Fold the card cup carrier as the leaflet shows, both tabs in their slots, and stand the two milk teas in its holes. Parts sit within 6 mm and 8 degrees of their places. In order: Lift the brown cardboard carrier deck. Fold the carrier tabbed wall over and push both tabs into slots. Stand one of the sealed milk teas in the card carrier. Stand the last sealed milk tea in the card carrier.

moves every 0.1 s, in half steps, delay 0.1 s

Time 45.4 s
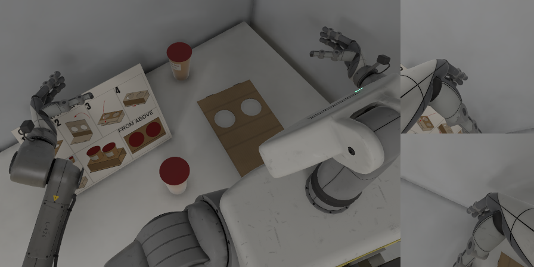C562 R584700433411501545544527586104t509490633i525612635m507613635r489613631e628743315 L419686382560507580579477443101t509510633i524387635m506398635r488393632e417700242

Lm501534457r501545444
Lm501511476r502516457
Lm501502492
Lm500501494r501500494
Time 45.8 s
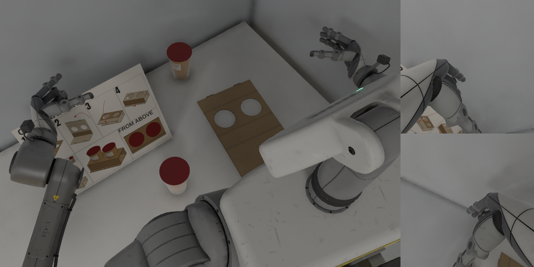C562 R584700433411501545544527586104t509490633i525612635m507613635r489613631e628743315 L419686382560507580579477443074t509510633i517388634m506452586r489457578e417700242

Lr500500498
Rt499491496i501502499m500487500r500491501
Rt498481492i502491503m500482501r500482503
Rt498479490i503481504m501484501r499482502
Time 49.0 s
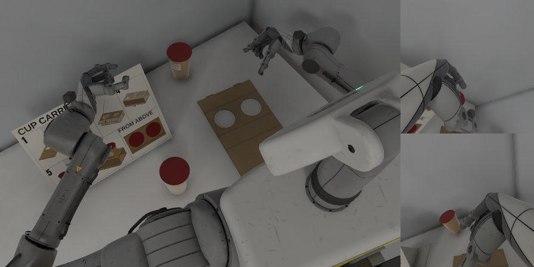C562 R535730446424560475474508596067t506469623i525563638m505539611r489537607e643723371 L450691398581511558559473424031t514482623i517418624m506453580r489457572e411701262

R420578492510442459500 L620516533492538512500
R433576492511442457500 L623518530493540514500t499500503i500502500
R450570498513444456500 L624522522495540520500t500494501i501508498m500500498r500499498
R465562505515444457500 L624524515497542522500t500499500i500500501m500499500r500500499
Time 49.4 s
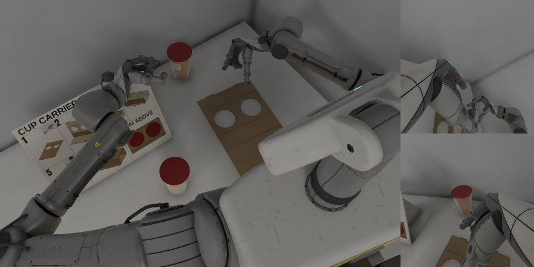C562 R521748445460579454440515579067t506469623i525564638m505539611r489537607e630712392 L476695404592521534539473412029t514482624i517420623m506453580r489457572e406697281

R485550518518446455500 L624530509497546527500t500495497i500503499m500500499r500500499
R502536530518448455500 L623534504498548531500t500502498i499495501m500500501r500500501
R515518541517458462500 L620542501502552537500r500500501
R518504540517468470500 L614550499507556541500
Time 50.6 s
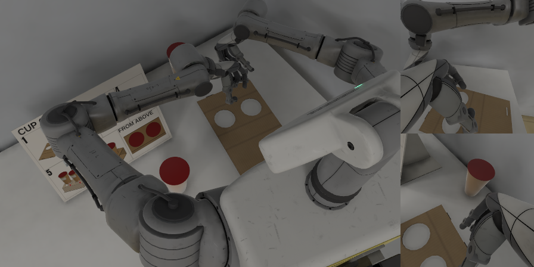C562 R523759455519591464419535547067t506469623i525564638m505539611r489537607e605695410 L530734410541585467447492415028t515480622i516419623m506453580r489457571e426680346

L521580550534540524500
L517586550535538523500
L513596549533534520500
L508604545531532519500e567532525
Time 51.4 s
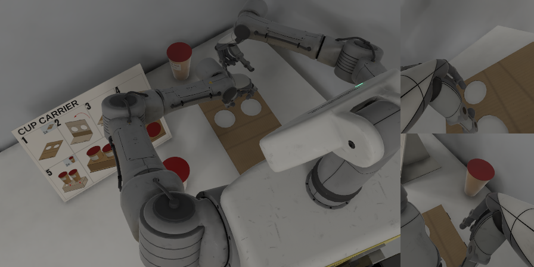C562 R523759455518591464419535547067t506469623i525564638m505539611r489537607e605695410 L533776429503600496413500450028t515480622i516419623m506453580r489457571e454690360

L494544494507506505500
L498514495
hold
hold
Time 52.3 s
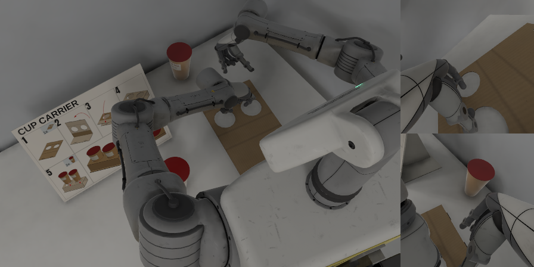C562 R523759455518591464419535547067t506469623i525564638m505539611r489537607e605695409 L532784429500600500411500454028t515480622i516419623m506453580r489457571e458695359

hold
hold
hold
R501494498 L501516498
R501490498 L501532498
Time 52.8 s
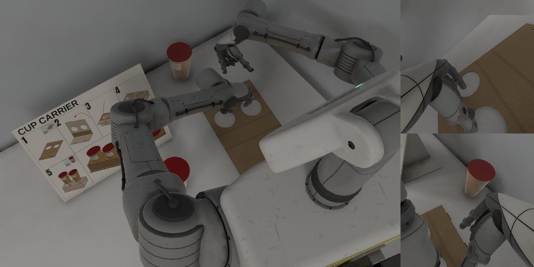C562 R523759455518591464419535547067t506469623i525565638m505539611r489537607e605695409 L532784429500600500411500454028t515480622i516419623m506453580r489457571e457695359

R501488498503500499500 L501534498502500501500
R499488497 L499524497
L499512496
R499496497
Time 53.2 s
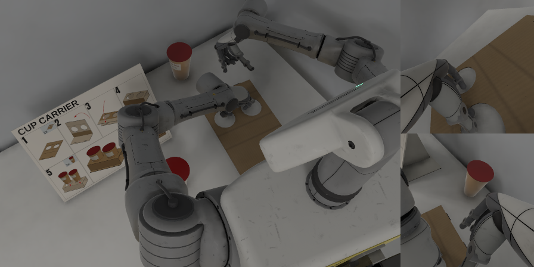C562 R523757455519592464419535547067t506469623i525565638m505539611r489537607e605695410 L532790429500600500411500454028t515480622i517420623m506453580r489457571e461698358

Lt500500501
Li500499501
Lt500498501i500500501
L498504495t501495501i501504501
L498500495
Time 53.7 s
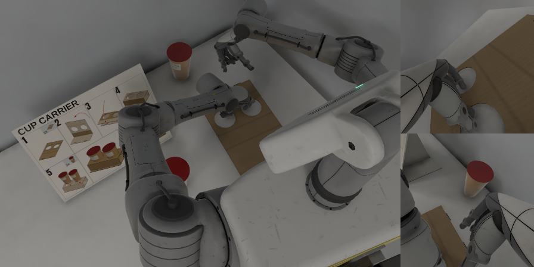C562 R523757455519592464419535547067t506469623i525565638m505539611r489537607e605694410 L532790429500600501411500454028t515480622i517419623m506453580r489457571e461699358

Lt501495500
Lt501495500i500504501
Li500504501
Lt501496500i500504500
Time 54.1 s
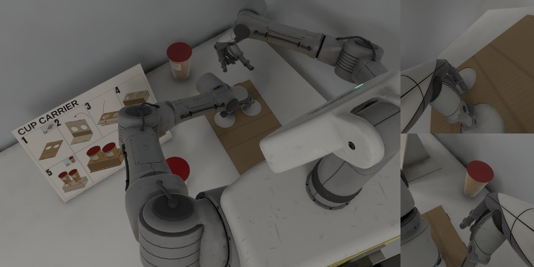C562 R523757455519592464419535547067t506469623i525565638m505539611r489537607e605695410 L532790429500600500411500454020t516474622i518423623m506453580r489457571e461698358

Lt501496500i501505500
Lt501495500i501505500
Lt500499500i500501500
Lt500496499i500504499m500500499r500500499
Lt501493498i501507498m500500496r500500497
R502498501500502500500 L498494495501500503500t500491497i501509497
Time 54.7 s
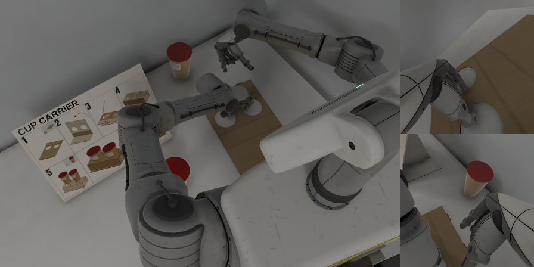C562 R523757455519592464419535547067t506469623i525565638m505539611r489537607e605694410 L532790429500600501411500454015t516471622i518426623m506453580r489457571e461698358

R503498503 L498486495505502504500t500491497m500500497r500500497
R504498506500504500500 L499478497509502505500t501491497m500500497r500500497
R502496507 L502474501511504504500t500492498i501508498m500500497r500500497e490488505
R504496512500504500500i500501500 L504468508513504505500t501495499i501505499m500500497r500500497
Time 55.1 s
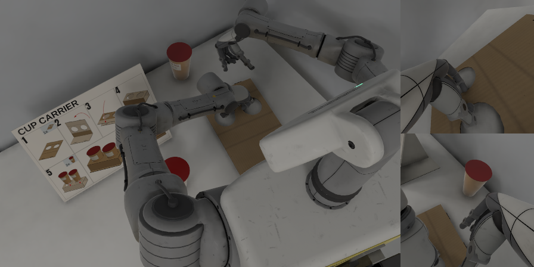C562 R523757456518591464420535549067t506469623i525565638m505539611r489537607e605694410 L532788430498600504411500455015t516471622i517426623m506453575r489456567e459698357

R504498518500506500500 L502464513514506507500t500496499m500500497r500499497
R507498528500508500500 L502464520514508507500
R508498532500510500500i501504501 L502464524514510507500m500499498
R509498535502512501500 L502464524515510505500r500499499
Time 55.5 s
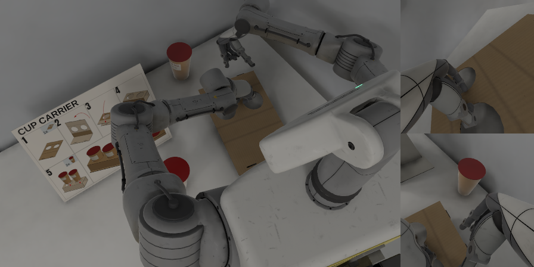C562 R525757461517591463422535552066t506469623i525562638m505539611r489537607e604693411 L532782433494599514409500459015t516471622i518426624m507453572r489456564e457695358

R509498535503512499500 L502464524517512506500
R509496535503510499500i500501500 L502464524517512506500
R507496534500510500500i500499500 L503466522515510505500
R509498535500510500500 L502466518515510505500
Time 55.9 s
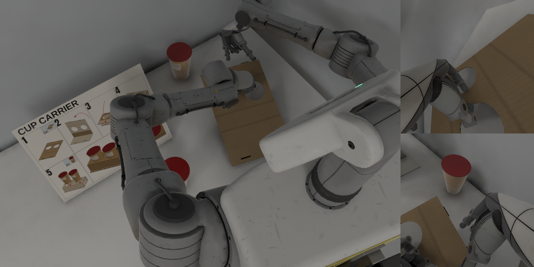C562 R527757469514591462427535558068t506469623i526566639m505539611r489537607e600691412 L533774440491596526406500466016t516471622i518426624m506452571r489455563e457692361

R510496533502510501500i500502501 L500466517517510506500
R507496528502510501500i500501500 L500468513515510505500
R505498523503508499500 L501472509514508503500
R504496518503506499500 L501474504514506503500
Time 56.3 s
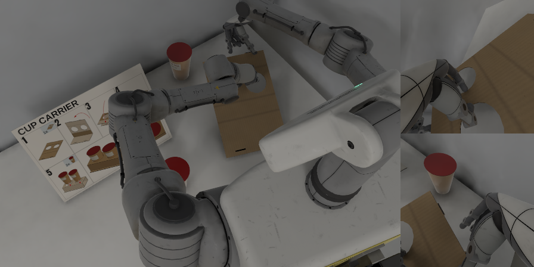C562 R528757477511591460431535563067t506469623i525565638m505539611r489537607e596689413 L533768445490592537404500473016t516471622i518426624m506452571r489455563e457689362

R505498510i501504501 L498476499512504502500
R506508489500504500500 L499484497508502503500
R509520469500502500500i501504501
R512526453i500501500
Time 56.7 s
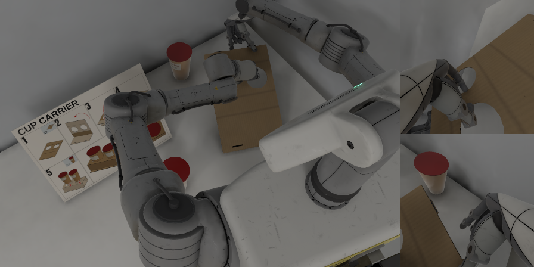C562 R529758479510591461433535565068t506469623i526565638m505539611r489537607e594689413 L533763446489589544403500476016t516471622i518426624m506452571r489455563e455690361

R514522448i500499500
R513518443i499497499
R511510444i499496499
R506504464
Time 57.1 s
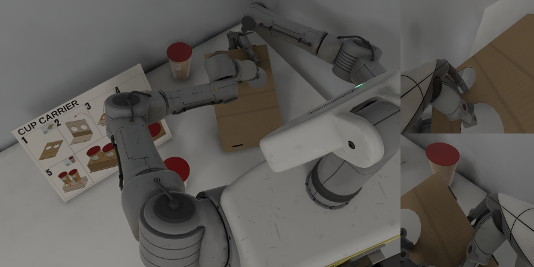C562 R532763469509592461433535566067t506469623i526565638m505539611r489537607e605696409 L534763446489589544403500476016t516471622i518426624m506452571r489455563e455690361

Ri499496499
Ri500497499
R499498497
Ri500498499
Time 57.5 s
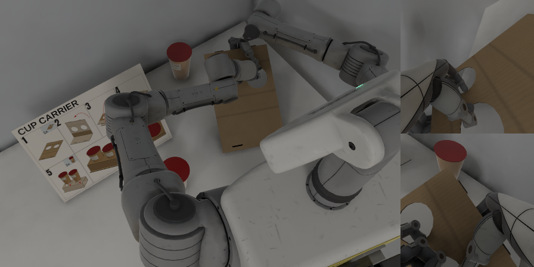C562 R533764465509592461433535566065t506469623i525561637m505539611r489537607e609698408 L533763446489589544403500476016t516471622i518426624m506452571r489455563e455690361

Ri499498499
R499494496i499497499 Lt500498499i500502499
R499492496i500497498 L499498496t500499500i500501500
Lt500501500i500499500
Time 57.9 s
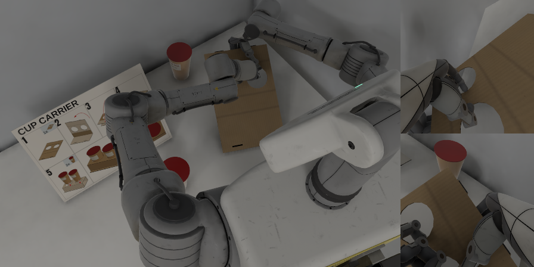C562 R533764465509591461433535566064t506469623i524557636m505539611r489537607e609698408 L533763446489589544403500476016t516471622i518426624m506452571r489455563e455690361

R499496496i500498499 Lt500501500
Ri499496498 Lt500502500i500498500
Ri499496498 Lt499505500i499496500m500501504r500501504
L500484487t499508500i499493500m500501506r500501506
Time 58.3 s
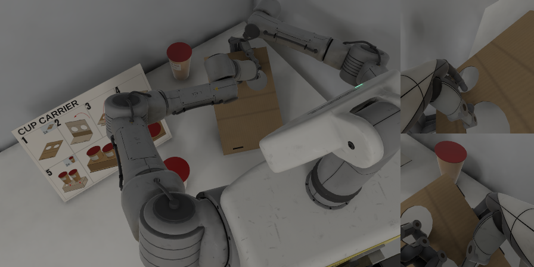C562 R533763465509591461433535566062t506469623i524554634m505539611r489537607e609697408 L533763446489589544403500476017t516472622i518425624m506452571r489455563e455690361

Ri500498498 L500460470498500499500i499495500m500501507r500501506
Ri500498498 L487456451493500502500m500500505r500501504
Ri499498498 L461476434486498504500m500500504r500501503
Ri499497497 L444498424479496505500
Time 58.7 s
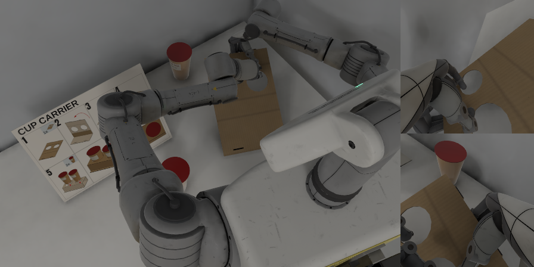C562 R533764465509591460433535566060t506469623i523549631m505539611r489537607e609697408 L533757441489590543403499476027t515479622i517419624m506453578r489456569e450688359

Ri499497497 L434510420475496506500
Ri500497497 L434514420475496506500e447462482
Ri500497497 L434514420475496506500e450460480
Ri500497497 L434514420475496506500e452462479
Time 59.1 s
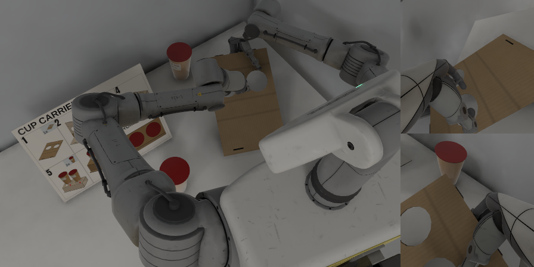C562 R533763465509591460433535566058t506469623i522546627m505539611r489537607e609697408 L520759425484594529404492474028t515480622i516419624m506453580r489457571e437682354

Ri499497496 L433514420475496506500
Ri499498496 L433516420475494506500
Ri499498496 L433514420472494507500
Ri499498496 L434516420472496507500
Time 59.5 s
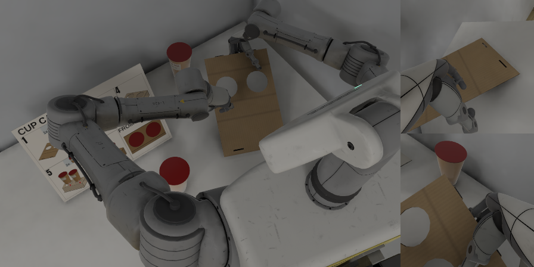C562 R533763465509591461433535566056t506469623i522542622m505539611r489537607e609697408 L506762408480597512405484473028t515480622i516419624m506453580r489457571e427676348

Ri499497495 L436514421475496506500
Ri500497495 L448512437479496505500
Ri500497495 L474506466
hold
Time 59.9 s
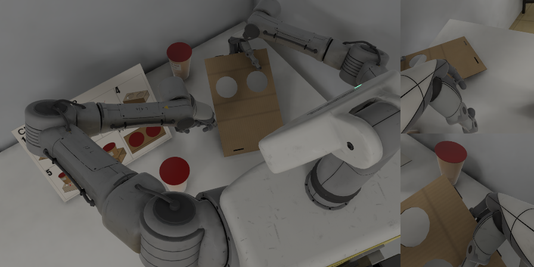C562 R533763465509591461433535566054t506469623i520539616m505539611r489537607e609697408 L493765393475597496407475474028t515480622i516419624m506453580r489457571e419671342

L501500496
L501498498
hold
Li500499500
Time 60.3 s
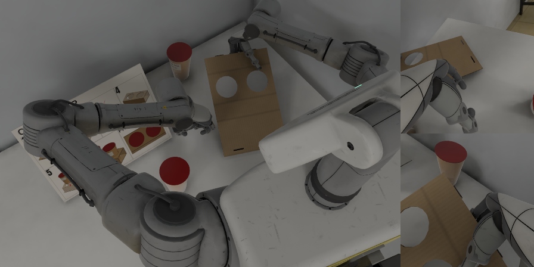C562 R533764465509591461433535566054t506469623i521537614m505539611r489537607e609697408 L493765392475597494407474474028t515480622i516419624m506453580r489457571e419671342

Lt501491503i500489503m500500506r500500502
Lt505467504i502463502m499489534r500501517
Lt510440496i506443492m497442555r497473551
Lt513429479i508446483m498395531r493418551
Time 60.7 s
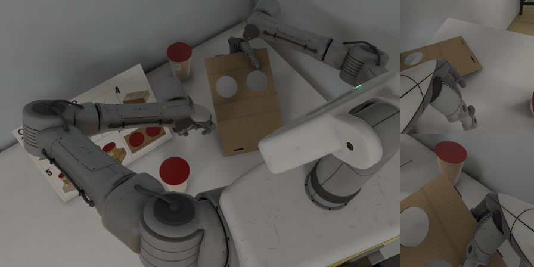C562 R533763465510591461433535566054t506469623i521537614m505539611r489537607e609697408 L492765392475597493407474474025t516470626i516405627m506453591r489458576e419670342

Lt510449478i509467483m499395494r493394520
Li507486490r495413482
Lt503489490i505492492m501481487
Lt502494493m501494495
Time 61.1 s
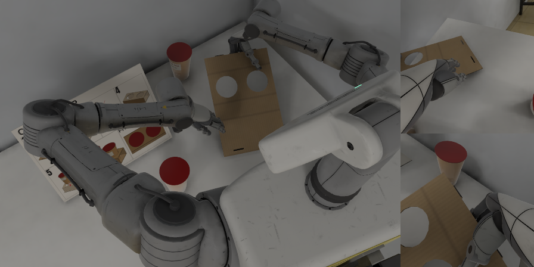C562 R533763465509591461433535566054t506469623i521537614m505539611r489537607e609697408 L493765392475597493407474474040t529402608i527350610m504340616r482356617e419670342

L503504499m500498497
L511534504r500499499
L520564509m500498497
L516568514m500497496
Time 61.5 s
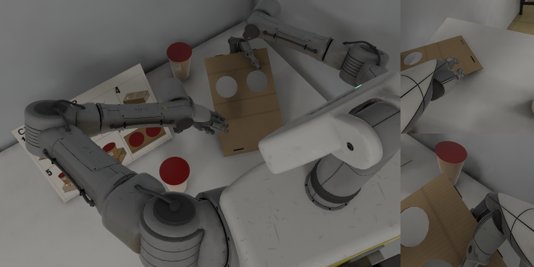C562 R533763465510591461433535566054t506469623i521537614m505539611r489537607e609697408 L493766392475597494407474474039t530396601i529345605m505335612r481344606e420673343

L509554518m500497496e530530517
L501544515
L496538511m500498497
Ri500499499 L492534506m499498497
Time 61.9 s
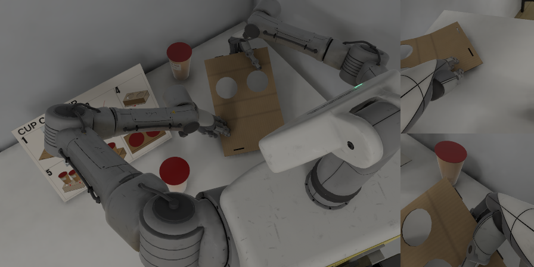C562 R533764465509591461433535566054t506469623i521538614m505539611r489537607e609697408 L496780396475597493407474474039t530396601i529345605m505336612r481344605e426680346

Ri500498497 L490532503
Ri500498496 L487530500
Ri499497495 L486526497m497501499
Ri499497496 L489516496m497504503
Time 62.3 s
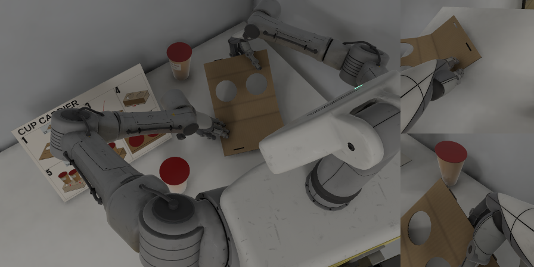C562 R533764465509591461433535566054t506469623i521537613m505539611r489537607e609697408 L494786397477597494406476475040t530396601i529345605m507333609r481344605e428684345

Ri499497498 Lm497502500
Ri499498500 Lm496505503
Ri500499502 Lm496503501
R501492492502500501500i500501504 L499504497m497502500
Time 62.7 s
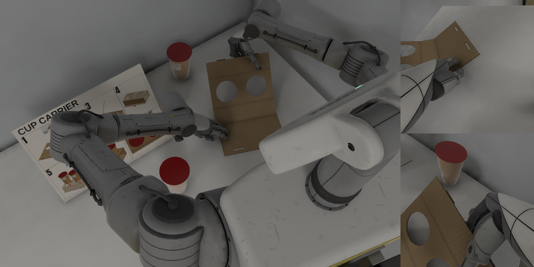C562 R533763465509591461433535566053t506469623i520536612m505539611r489537607e609697408 L493788397477597495406477475041t530396601i529345605m505331605r481344605e428685345

R494466462514500503500i501502504 L498506495499496502500m497503502
R486440425526500505500i501503503 L498508493501494498500m497504504
R479428402533498509500i501503499 L499510491501494496500m497504506
R474430398535494510500 L499510491501494496500m496505507
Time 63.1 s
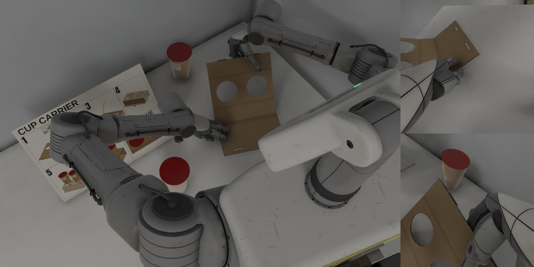C562 R531757458508595470433528569054t506469623i521538617m505539611r489537607e618699406 L493789397479598495406479473041t530396601i529345604m505331602r481343605e427686343

R467442400533490509500i500500497 L498512493502494494500m497505508
R462456400533488509500i500497494 L498516493502494494500
R471470395533488509500i499494493e516536467 L498516493501494496500m497506508
R485476383533492509500i498492493 L498512493501494496500
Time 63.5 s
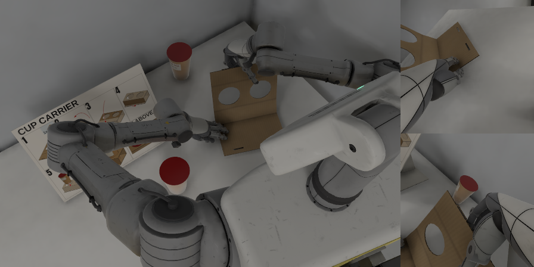C562 R525745439502600495428505569055t506469623i521540614m505539611r489537607e627705399 L494791396486599496406486470041t530396601i529345604m504331604r481343605e425688340

R504488377531496509500i497492497 L498512493499494496500m497506508
R517502377527498507500i497494499 L498512493499494496500m498507509
R524518381520500505500i499499503 L498510495500494500500m498506508
R524534388512500502500i502506508e522550429 Lm498507509
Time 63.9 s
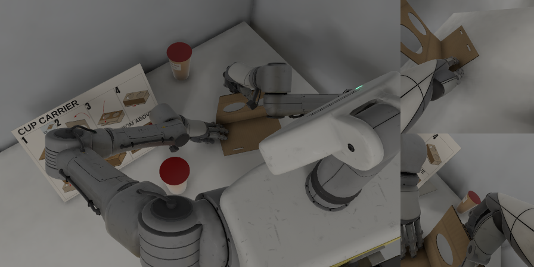C562 R525742416496598518426485565051t506469623i519531609m505539611r489537607e632716387 L494793395493600498406493466041t530396601i529345604m504331605r481343605e424691337

R523552398502500501500i503510509e523540434 Lm498508510
R521566408492500497500i503509506 Lm498510512
R519582420484504497500i502508502
R515592431478512497500i501506501 Lm500512514r496500499
